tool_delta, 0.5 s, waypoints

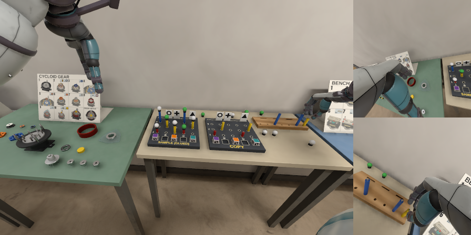R 767 425 659, -1 100 5, 7 -5 100, 19, tips 21 38 153, 34 78 155, 9 77 155. L -249 144 419, 0 100 0, 50 0 -86, 119, tips 22 14 152, 30 -130 154, 6 -130 154. Base. Camera 1351, 0 56 83, 100 0 0

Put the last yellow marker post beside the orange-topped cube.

R500499514500500500500t500501500i500499499m500499499 L500500500 B500500500
